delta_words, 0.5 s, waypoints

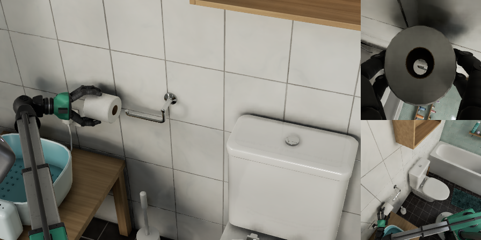R -346 1317 1625, 96 19 20, 12 -94 31, 86, tips 18 -53 147, 18 50 148, -18 50 148, -18 -52 147. Camera 2053, -3 65 76, 100 4 0

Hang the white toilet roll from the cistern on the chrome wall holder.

R right 95 down 1 near 36 tipnear 2 ccw 1 close 14t500506500i500488500m500487500r500514500
